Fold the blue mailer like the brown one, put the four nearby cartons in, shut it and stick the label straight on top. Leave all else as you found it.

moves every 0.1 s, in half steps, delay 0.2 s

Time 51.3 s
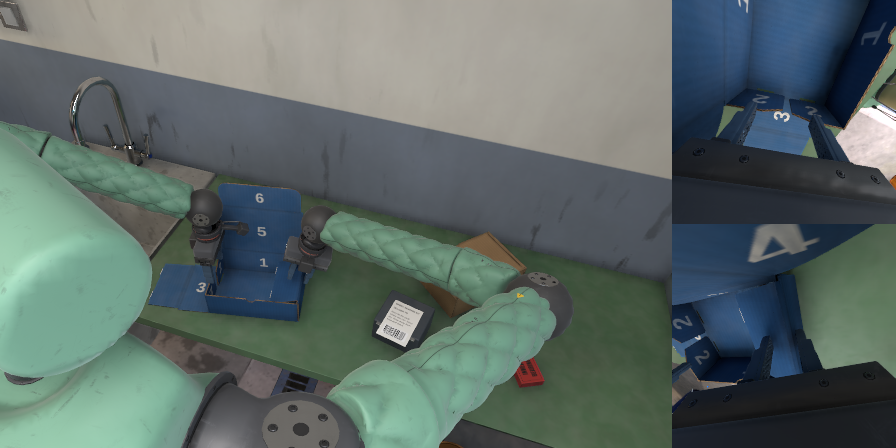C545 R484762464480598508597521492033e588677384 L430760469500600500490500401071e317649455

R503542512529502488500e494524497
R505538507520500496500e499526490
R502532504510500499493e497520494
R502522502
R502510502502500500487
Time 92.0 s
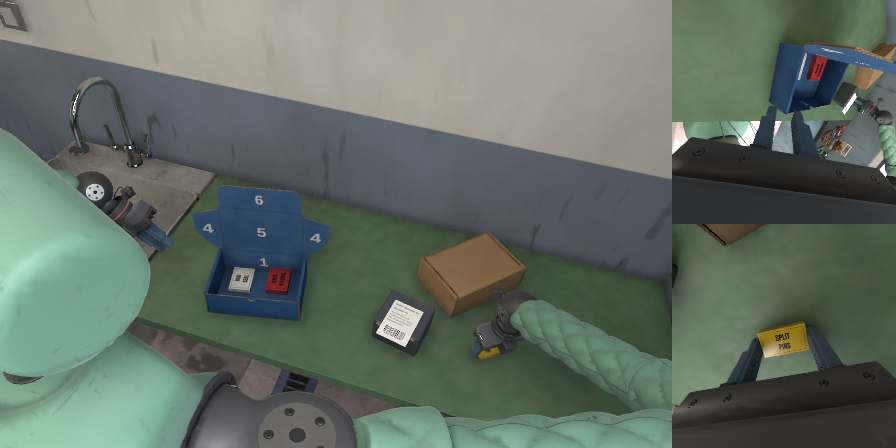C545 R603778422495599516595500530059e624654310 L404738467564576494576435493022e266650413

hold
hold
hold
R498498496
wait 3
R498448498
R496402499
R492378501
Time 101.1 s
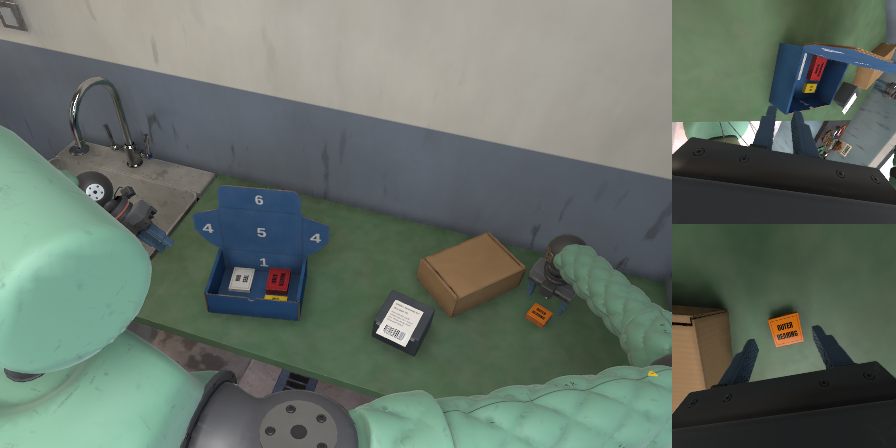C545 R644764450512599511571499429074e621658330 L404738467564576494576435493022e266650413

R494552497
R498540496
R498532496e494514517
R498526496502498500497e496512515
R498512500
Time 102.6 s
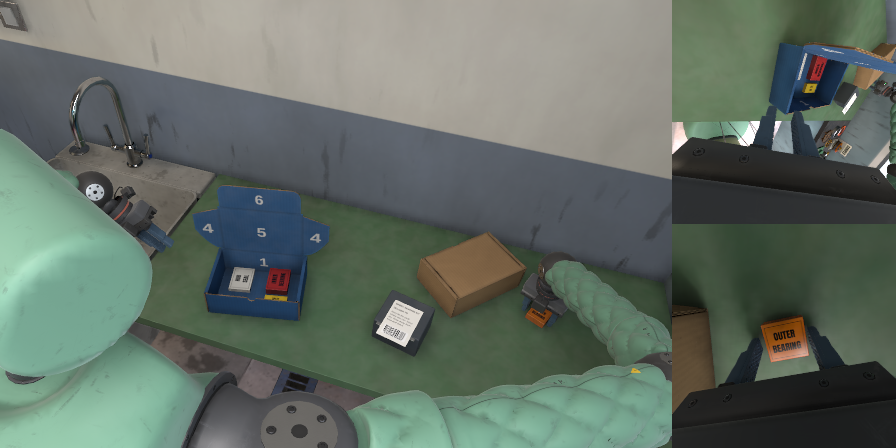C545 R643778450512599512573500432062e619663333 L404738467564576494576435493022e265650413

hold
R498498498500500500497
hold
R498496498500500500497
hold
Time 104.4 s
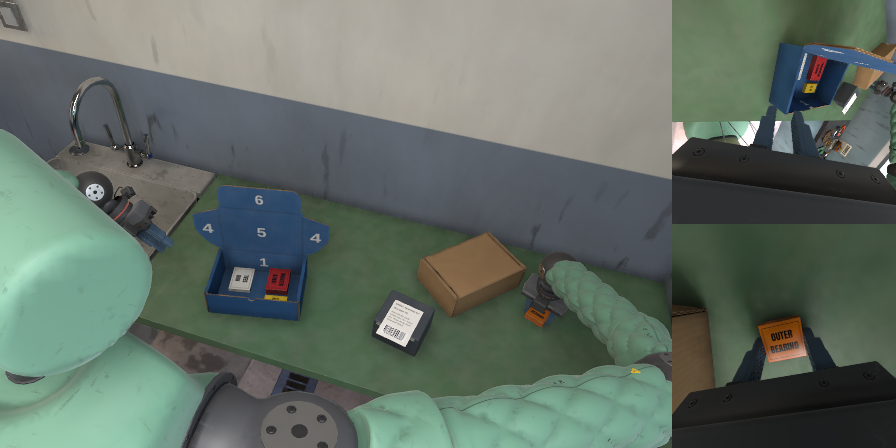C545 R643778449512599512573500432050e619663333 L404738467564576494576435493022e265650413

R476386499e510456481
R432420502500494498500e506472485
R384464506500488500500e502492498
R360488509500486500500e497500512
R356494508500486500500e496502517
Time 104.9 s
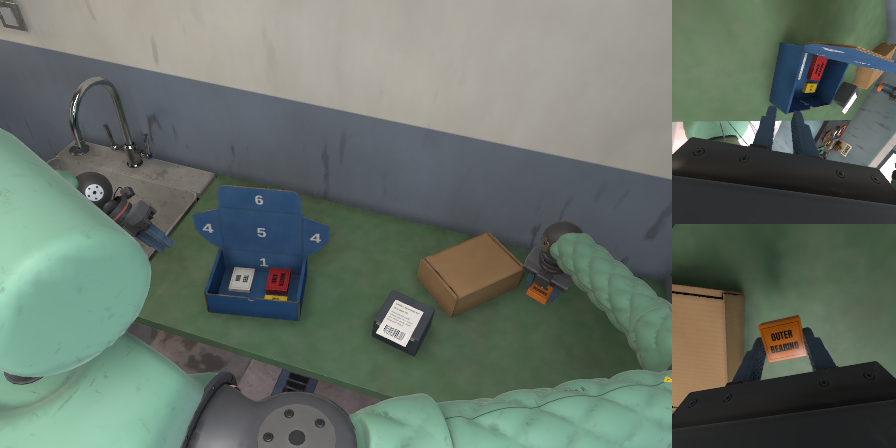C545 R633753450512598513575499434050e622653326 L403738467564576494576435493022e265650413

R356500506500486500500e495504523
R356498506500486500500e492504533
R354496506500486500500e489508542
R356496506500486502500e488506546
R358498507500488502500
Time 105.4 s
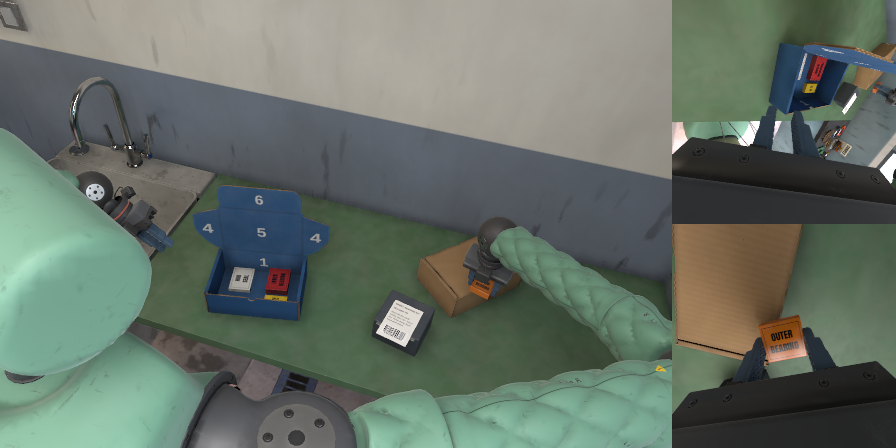C545 R596752452511598514583499444050e621653330 L404738467564576494576435493022e266650413

R356496508500488500500
R354498506500486500500e478514563
R354498506498486500500e474510570
R360496507500486500500e469512574
R354496506500486500500e463518579
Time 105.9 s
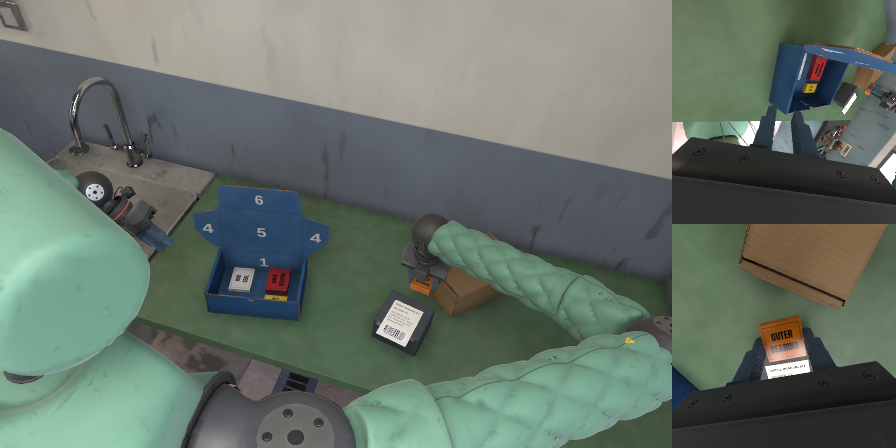C545 R560753454509598515589499454050e617655343 L404738467564576494576435493022e266650413

R360498505500486502500e461516577
R356498506500486502500e454518584
R354496508500486500500e448516589
R356496508500486500500e443516590
R360496507500486500500e436518588
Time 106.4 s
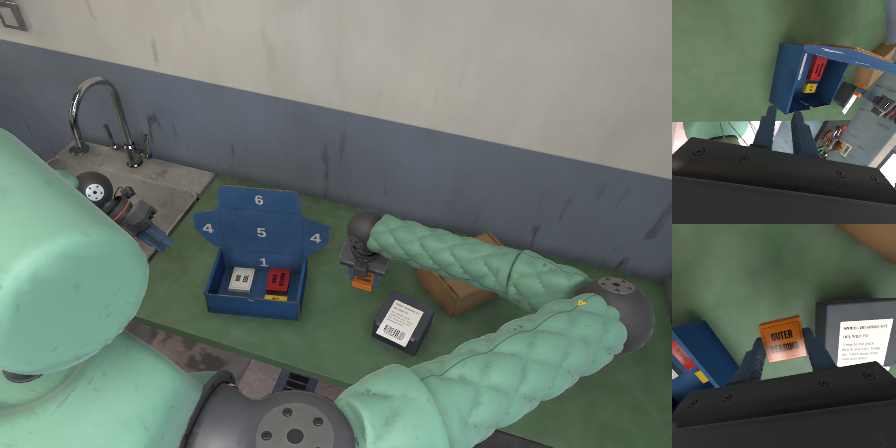C545 R522753456506599516594500466050e607659363 L404738467564576494576435493022e266650413

R360498505500486500500e430522587 L504492500500500500540
R354498506500486500500e422522590 L536456502500500500540
R358498505500488500500e418520587 L571418505500500500540
R360498505500486502500e412520583 L592398507500500500521
R358498505500486502500e403520582 L593396505
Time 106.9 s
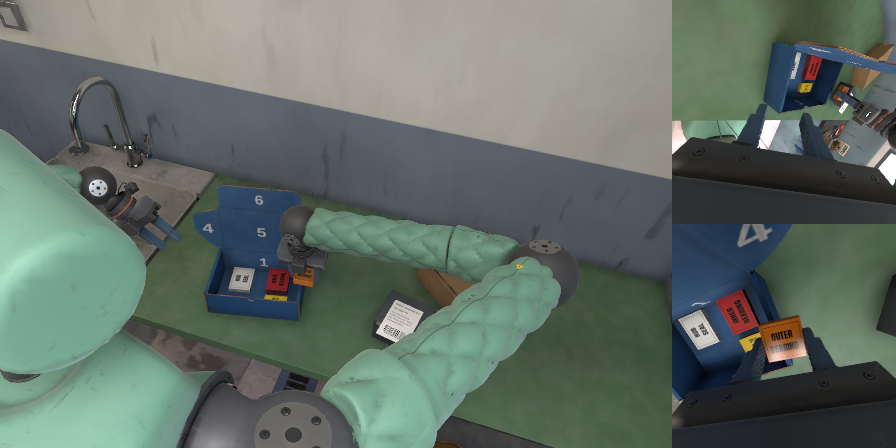C545 R485752458505599516598499478050e590663387 L409732468564576494576435493056e267649415

R353502504500486500500e395522581 L593394505
R366508504502486500500e400524569 L587396505
R395536497e419536546 L590396507502498500500
R438566491500494500500e444548523 L590404511
R474588485e466556504 L586430530500500500500
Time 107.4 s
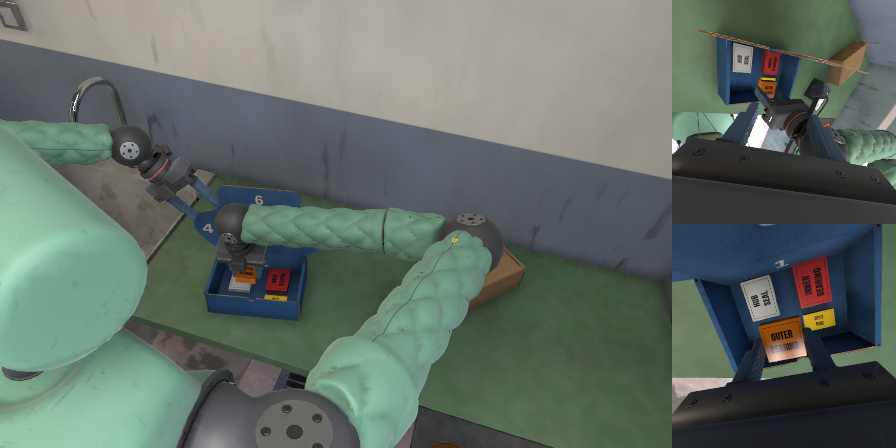C545 R449754459502598517600499490050e565669407 L433706470564577494576436493066e280641430

R492594487e481554494 L581458549
R501572490 L568484562
R499544494 L556498562
R498522496 L529502539
R496510499502500500511 L506500513
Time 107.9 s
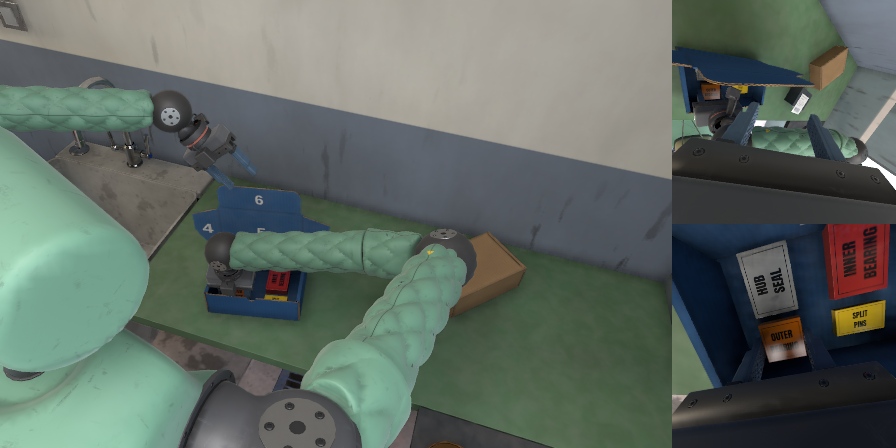C545 R444775457502599517600500492050e556681409 L454693482564577494577436494066e298634444

R496502499 L494498499
R498498496
hold
hold
hold
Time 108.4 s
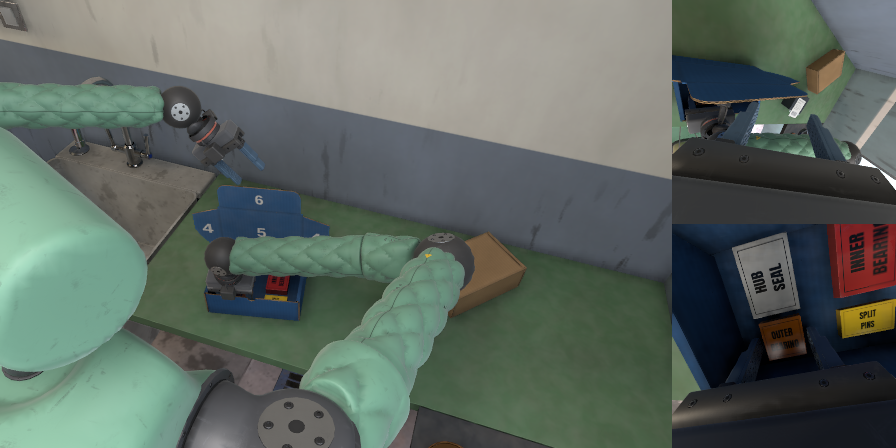C545 R444777456502598517600500492061e555683409 L456693485564577495576436493066e303635447

hold
hold
hold
hold
hold
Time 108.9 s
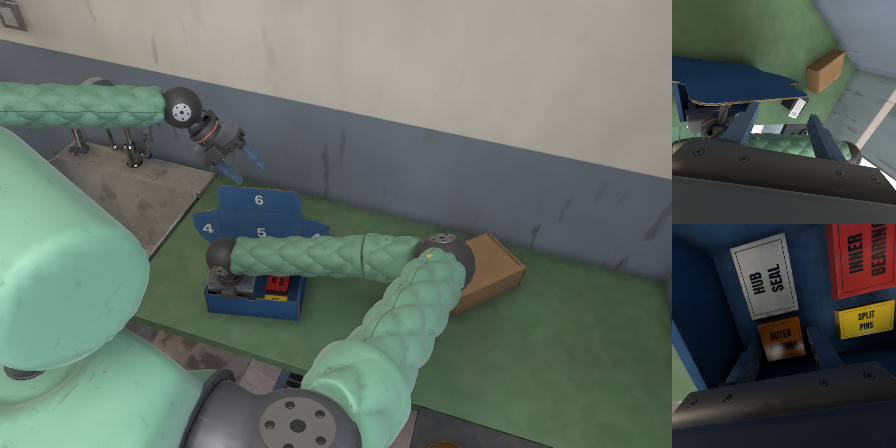C545 R444777457502598517600500492061e556683409 L457694485564577495577436493066e303635447

R498500500 L496496499
hold
R498500498
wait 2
R498458498 L496512499
R498418498e513456508 L496522500e507508505
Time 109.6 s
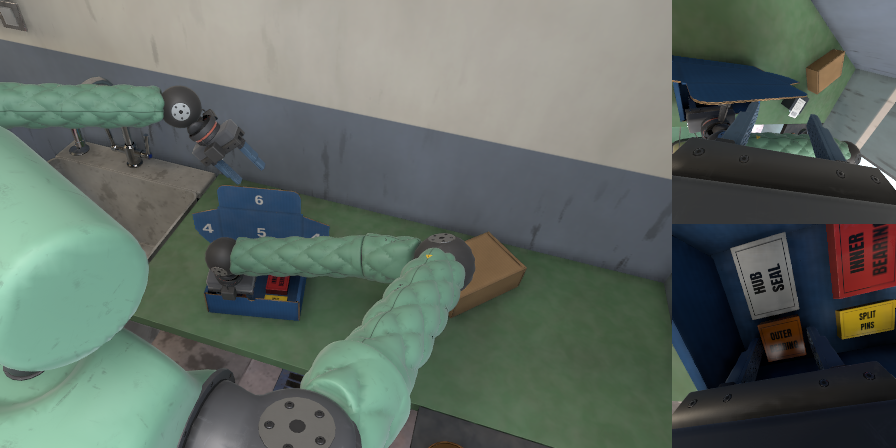C545 R444777457502598517600500492061e555683409 L457693485564577495576436493066e303635447

R498394500e515440510 L496524499e510508503
R502398500500500500505e519444506 L498514496
R523414505501494506500e541454487 L497508490
R548432510501488512500e566464466 L496506484
R573454517502484516500e586476445 L497506478
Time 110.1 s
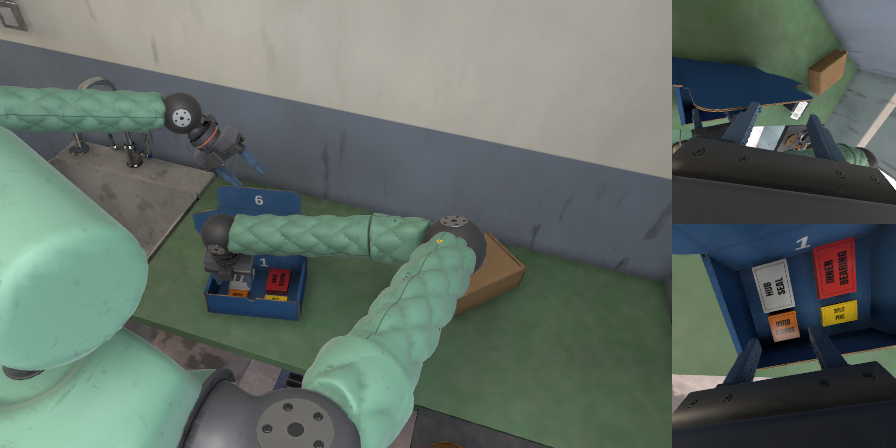C545 R445757457501598518600500492066e559673410 L456697485564577495576436493065e303636447

R585474518504480518500e592484432 L497508472
R589482521504478520500e591490424 L496510468
R589482519505478522500e587490421 L496512468
R587484519505480522500 L494518466
R589482519506480519500 L494522465
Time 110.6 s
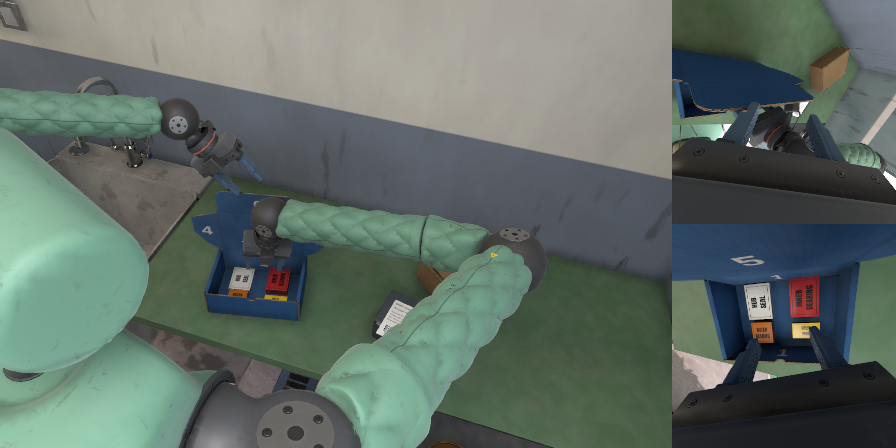C545 R465747462483597519598516509066e580666396 L456698480564577495577436493065e301636446

R587482518506478519500 L496530464
R589482519504478520500 L496540464
R587482519505478522500e548500432 L496552468e504518503
R591482521505478522500 L497560472e502522504
R589480517504478520500 L496552480e504520503
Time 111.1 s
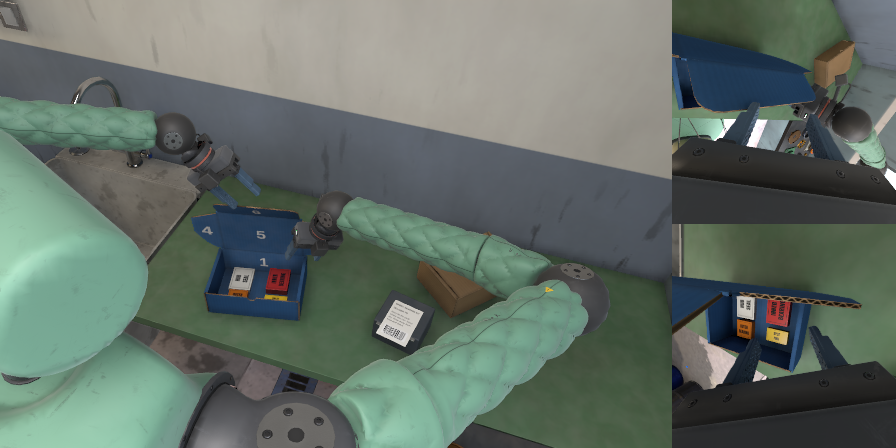C545 R489743466462591518590532528066e598665376 L455702471563577495577436493065e299637445

R585480518506478519500 L496550482e507522505
R572482529507478521500e513520472 L497548488e511524507
R554482546507476523500e492534499 L497542494e513522510
R527484571507474525500e468546532 L496528500e513512508
R502496580505474526500e451556556 L488512501
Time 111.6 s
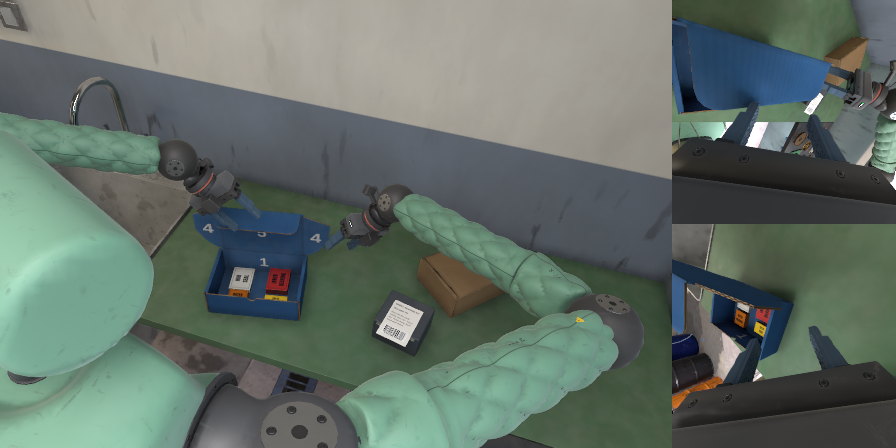C545 R511739474442580513575547547066e607667362 L455716467564577495577436494066e299642445

R491496558504484516500 L446480503
R492498519502494504500 L398462507504504500500
L373482518516516496500e411504430
L373520532525530491500e419522431
L379548545529536490500e436538439
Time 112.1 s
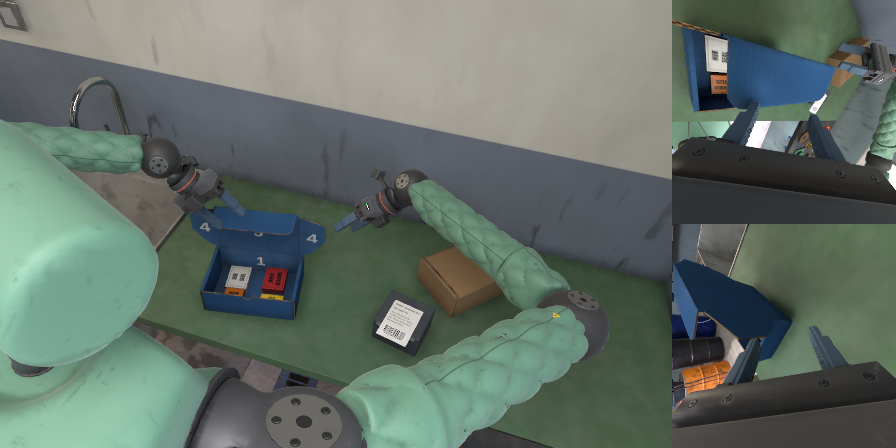C545 R513738487430571505560555558066e600675369 L442714469564577495576436490066e290642439

L384556555531536492500e449538446
L388562558533536492500e458532453
L399562561533538490500
L439566578531536490500
L483562591527530493500
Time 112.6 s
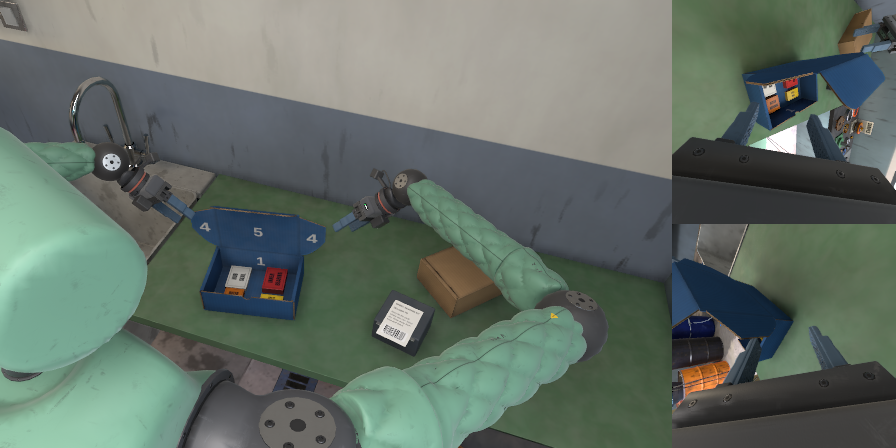C545 R513738487430571506560555558066e600675369 L411727482569573494561438451066e272650421

L506542564518518496500
hold
L498498500
hold
hold
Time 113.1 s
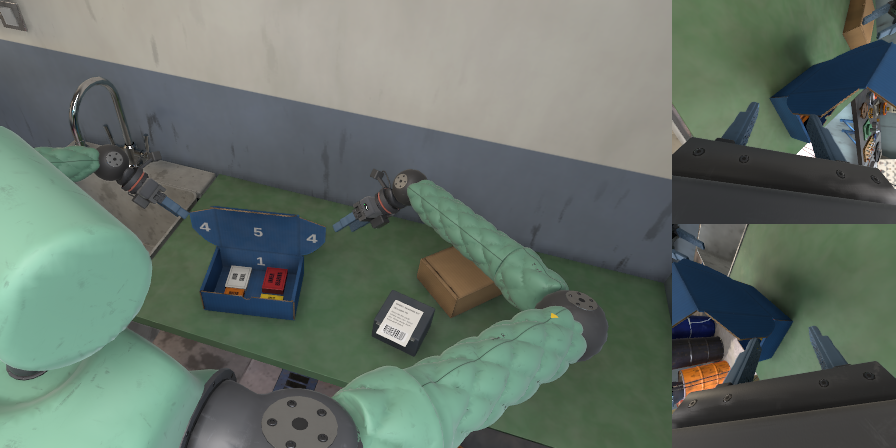C545 R512738487430571506560555558066e600676370 L407738496571570493548445432066e276658424

hold
L502500502
R500500500
hold
L500500498
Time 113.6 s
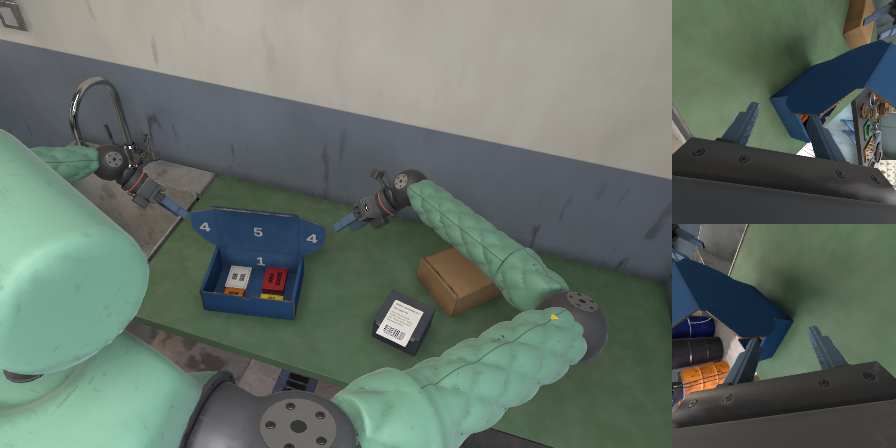C545 R512738486430571506560554558066e600676369 L407737496571570493548445432066e276658424

hold
hold
R482498500500502500500 L501498508500502500500
R468498500500506500500 L504498516498506500500
R470498500 L506500513
R482498498 L504500501500502500500e514496514
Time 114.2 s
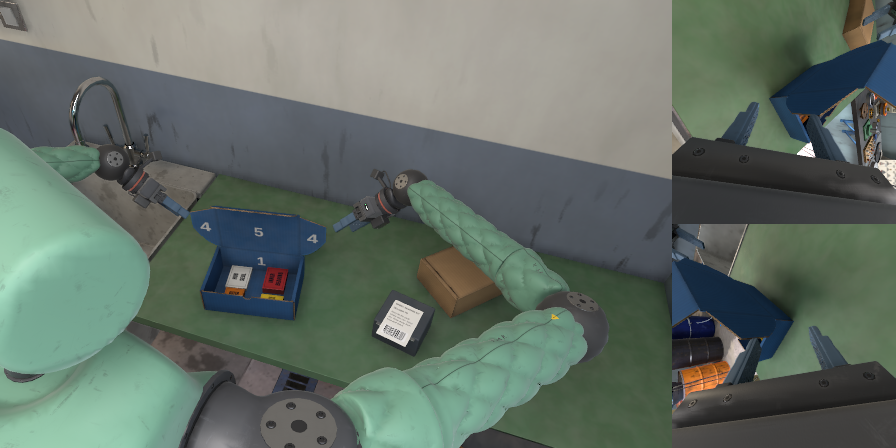C545 R512738486430571506560555558066e600676369 L408737497571570493548445431066e276659424

R489496491504500500500 L501498490506500499500
R492496483508500499500 L498496482508500499500
R491496477508500499500 L497496476508500499500
R491496475508500499500 L499496474508500499500
R487496475508498499500 L503498471508502499500
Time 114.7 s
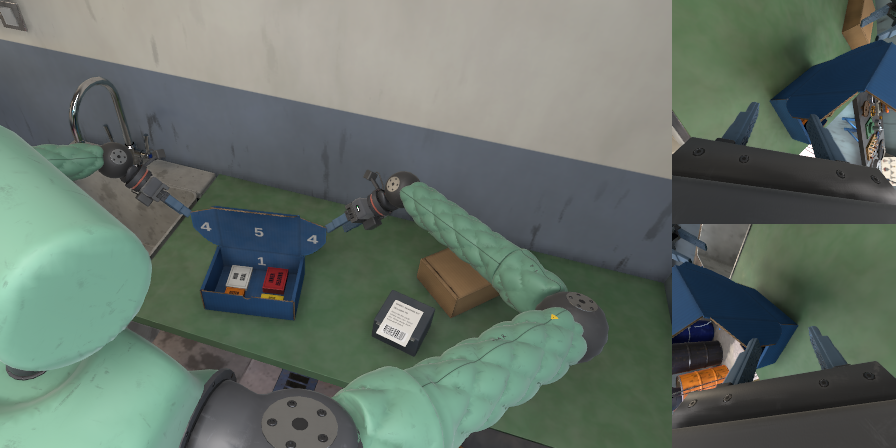C545 R508738485430571509562553558065e600676369 L409737497570571492546446429065e277658425

R485498476508494499500e505498491 L506500471506504499500
R476498473508490499500 L512500468508508499500
R471496473510488499500 L518498468510514499500
R461496477518482498500 L526498467518520498500
R455496481528474497500 L535496470528528497500
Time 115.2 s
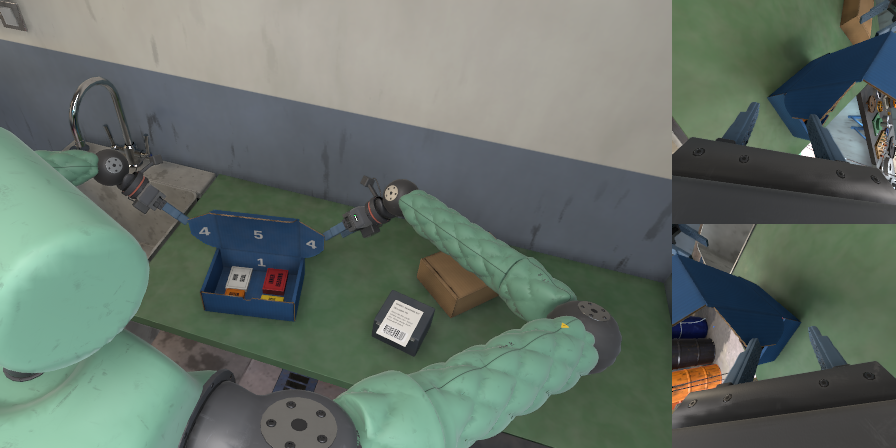C545 R506737479431571511559548564065e603675364 L409737491570571495543452424065e274657422

R449490492535462494500 L546490480536538496500
R444482505543454493500e478512531 L553482491542546495500
R437476514550446494500e473512540 L560478499550554494500e539508536
R433472514556440493500e469514540 L562474498556558493500
R436472506556442493500e472516534 L559474491556558493500
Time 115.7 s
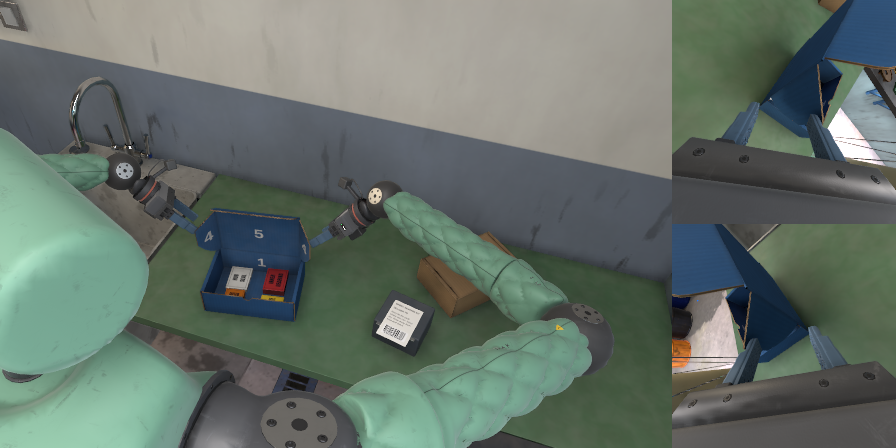C545 R495735476430571510540526588065e601678366 L419735485570571493517473405066e278660426

R443474495558446493482e482514518 L550476482556554493482
R463486480559456491500 L525486473560544493500
R484496472561468490500 L500496468562532494500
R493506463561480490500 L489508461562520494500
R493514457559488491500 L493514457560512495500
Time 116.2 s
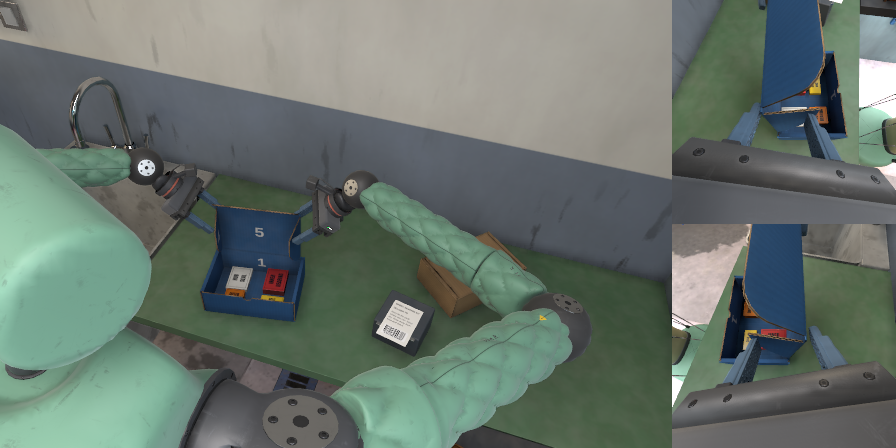C545 R481730477430571512492476597066e597681371 L433730483571571494469523408048e284661431

R493522461551496492500e525516444 L495522460552506494500
R494528465544500495500e520518449 L496528464544502495500
R494530468540500495500 L494530468540500495500e482550468
R493532473538500495500 L494532470537500493500
R493530475538500495500 L495530474537500493500
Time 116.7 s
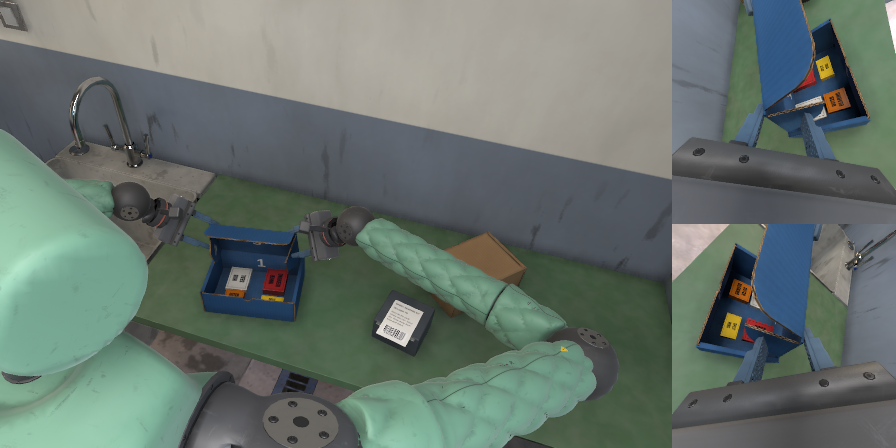C545 R480734467434564538479435573048e604685357 L431734473574565520461565434048e276664423

R495532476538500497500 L493532477539498493500e489566461
R497532478538500497500 L491534479540498495500e491564461
R500534480538502495500e493558444 L490536485538498495500e495566460
R505538493534502496500 L490540497534498494500e497568460
R513538508526502497512 L486544514528500495500e501566462
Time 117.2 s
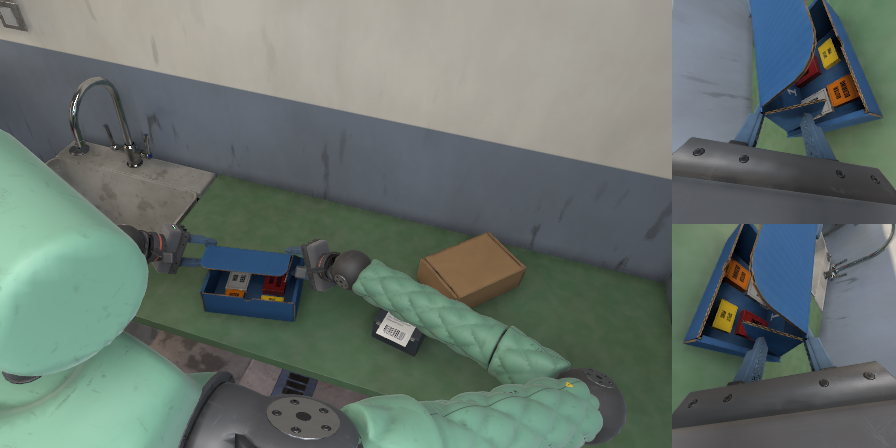C545 R480742461435550558476415546048e605696343 L430742466576550540465585461048e271679412

R537504506505510495500 L488538514522500497500
R555462491485522492500 L493528505516498498500
R546440482470534490500 L496516499510498499500
R520446481464542486500
R498450484460544487500
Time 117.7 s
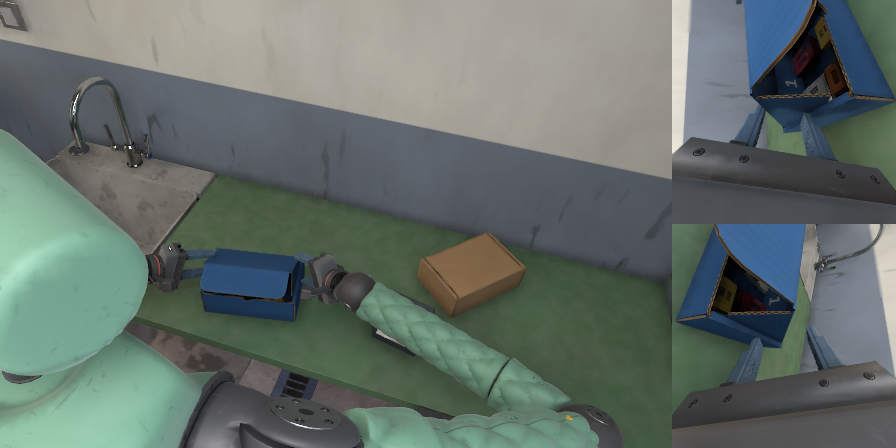C545 R487745460443546568474411538060e605703333 L428751467578537550468593481047e271694402

R490450485458544485500
R484452484458544485500
R473460481460544485500
R445478477464538488500
R414496474470530490500
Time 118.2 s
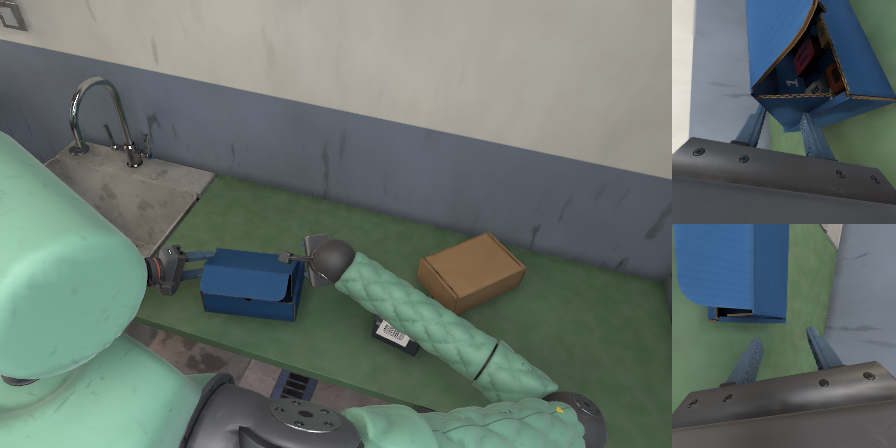C545 R489732455475574563486433573060e600706343 L428751467578536551469593483047e271696401

R398508476477524491500
R392514477479522493500
R392516477479522493500
R400516476481520492500
R431510482487514494500
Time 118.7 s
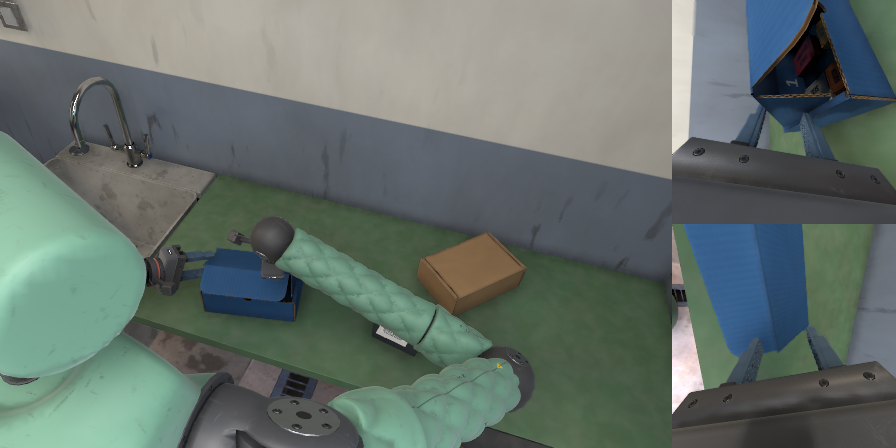C545 R469732449497589546503454589060e578715369 L428751467578536551469593483047e271696401

R471504492
hold
hold
R503518492512500499500
R503538488524500497500
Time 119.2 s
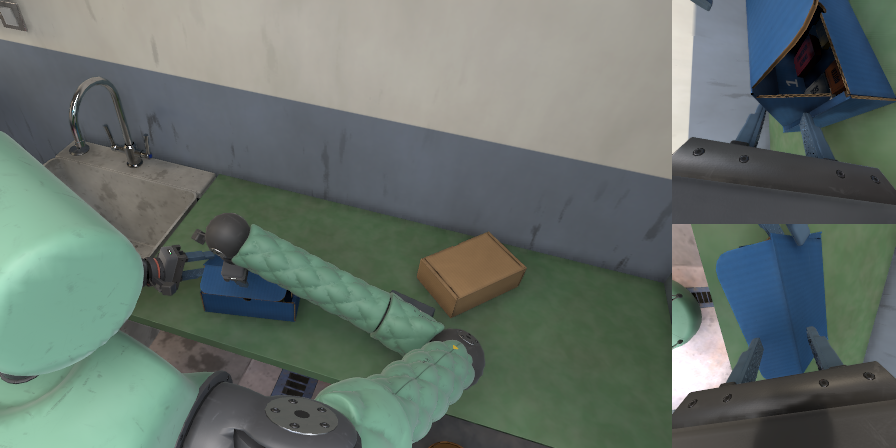C545 R455734446505592538511462592060e563720380 L428751467578536551469593483046e271696401

R501544492530500496500
R499534504530500496500
R500532514526498497500
R501528522518498498500
R501524528506500499500
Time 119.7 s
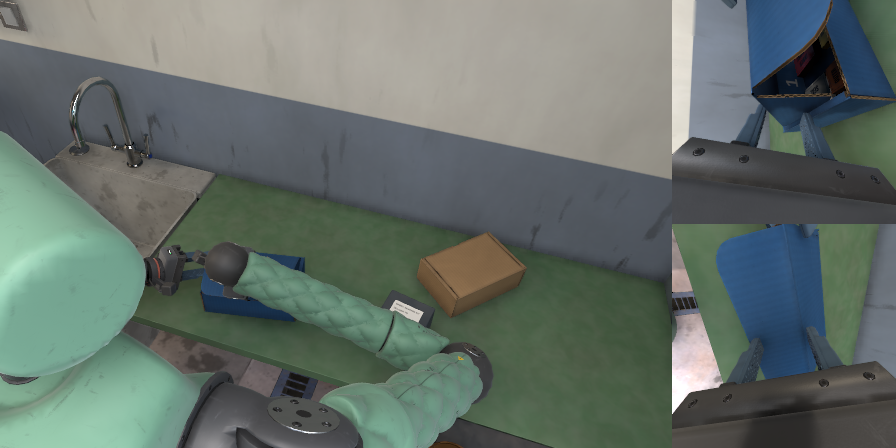C545 R456742445507584554510445583060e566723374 L428751467578536551468593483046e271696401

R502522534496500500500
R502518536484500502500
R502516536476500503500
R501508528478500503500
R500506516484500502500
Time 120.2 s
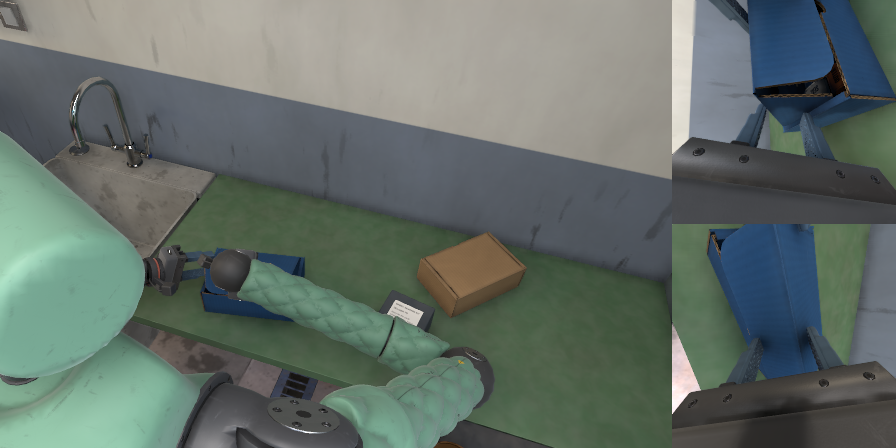C545 R457749453506583556509444582060e566723373 L428751467578536552468593483046e271696401

R499508506490500501500
R500516496492500501510
R497526474490500499500
R492536455484500500500
R492536455488500501500
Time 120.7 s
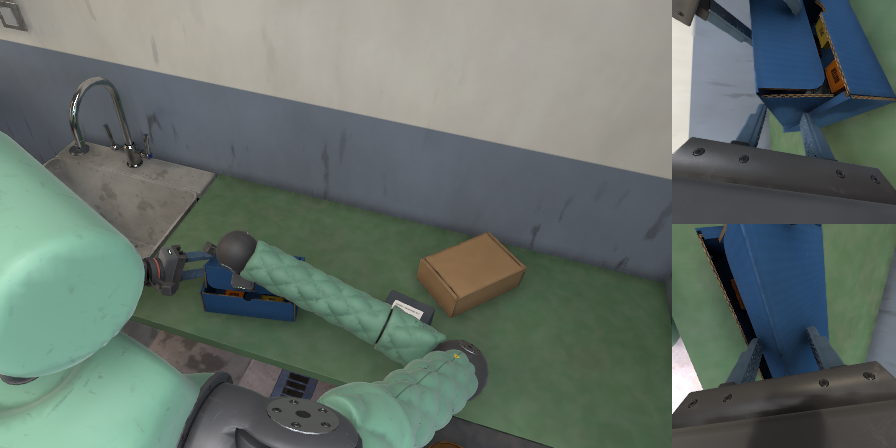C545 R457751456505589544510455589061e564723376 L428751467578536552468593483046e271696401

R493542463
R495536478
R497530490
R498520496
hold
